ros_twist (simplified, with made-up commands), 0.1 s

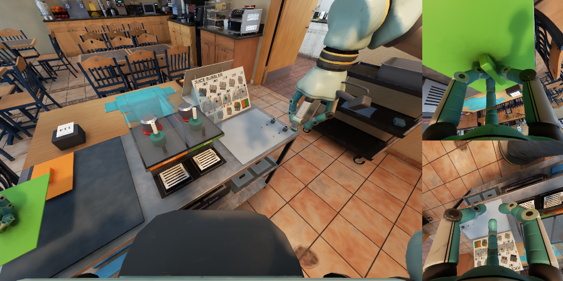R 415 -248 365, 0 0 -100, 29 96 0, 27, tips 0 -22 146, 19 10 146, -18 11 146. L 222 572 193, 29 19 -94, -55 84 1, 8, tips 0 16 146, 6 -8 143, -6 -8 143. Base. Camera 103 1 616, 70 0 -72, 0 -100 0

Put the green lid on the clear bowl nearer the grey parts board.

right_twist: {linear: {x: 0.000, y: 0.000, z: 0.000}, angular: {x: 0.00, y: 0.00, z: 0.00}}
right_gripper: {position: 0.028}
right_thumb: {thumb_x: 0.000, thumb_y: 0.000, thumb_z: 0.000}
right_index: {index_x: 0.000, index_y: 0.000, index_z: 0.000}
right_middle: {middle_x: 0.000, middle_y: 0.000, middle_z: 0.000}
left_twist: {linear: {x: 0.117, y: -0.136, z: 0.135}, angular: {x: 0.00, y: 0.00, z: 0.00}}
left_gripper: {position: 0.009}
left_thumb: {thumb_x: 0.000, thumb_y: 0.000, thumb_z: 0.000}
left_index: {index_x: 0.000, index_y: 0.000, index_z: 0.000}
left_middle: {middle_x: 0.000, middle_y: 0.000, middle_z: 0.000}
cmd_vel: {linear: {x: 0.000, y: 0.000}, angular: {z: 0.00}}
